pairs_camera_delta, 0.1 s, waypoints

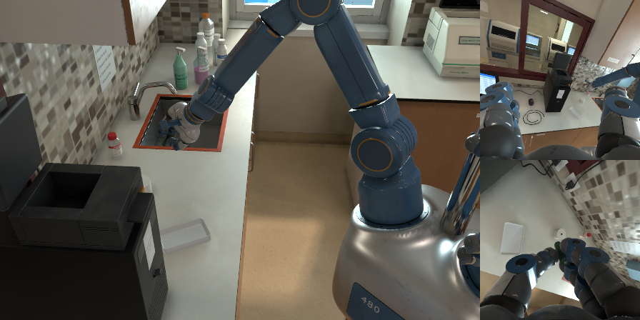R -187 -65 1161, -60 41 69, -42 -89 17, 0, tips 0 -13 115, 16 9 119, -16 10 119. L 279 40 495, -94 -15 31, 30 -81 51, 115, tips 0 72 116, 15 -71 117, -15 -71 117. Camera 1064, 0 -80 -60

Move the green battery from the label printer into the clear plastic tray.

R: position x=+3 y=+58 z=+52 rotation rx=-4.2 ry=+0.4 rz=-1.9 grip=+1 thumb thumb_x=+0 thumb_y=+0 thumb_z=+0 index index_x=+0 index_y=-1 index_z=+0 middle middle_x=+1 middle_y=-1 middle_z=+0 | L: position x=+0 y=+0 z=+0
